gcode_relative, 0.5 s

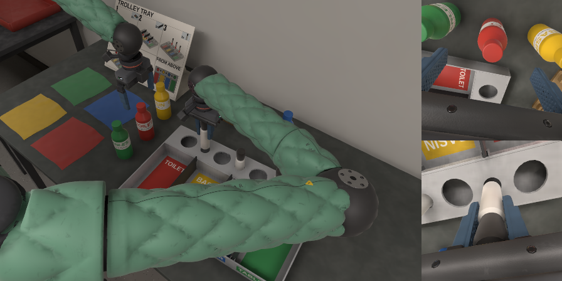R 687 -108 133, 0 0 -100, -10 100 0, 29. L 637 129 199, 0 -1 -100, 100 9 0, 110. Base. Camera 121 -577 922, 52 41 -75, 62 -79 0

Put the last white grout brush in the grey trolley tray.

T1 G91 G1 X-0.2 Y-0.2 Z-6.9 A0.0 B0.0 C0.0 S0.0
